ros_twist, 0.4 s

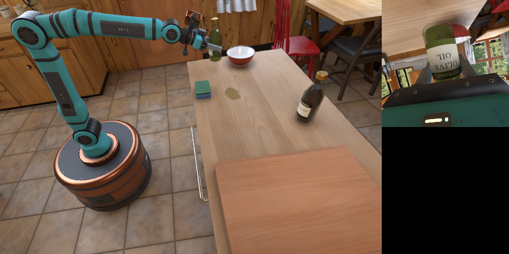R 638 566 1055, 65 63 -43, -70 72 0, 59. Camera 1148 -213 1480, -49 50 -72, 78 62 -10

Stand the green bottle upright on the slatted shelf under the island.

twist: {linear: {x: -0.086, y: -0.180, z: 0.028}, angular: {x: 0.01, y: 0.00, z: -0.11}}
gripper: {position: 0.049}
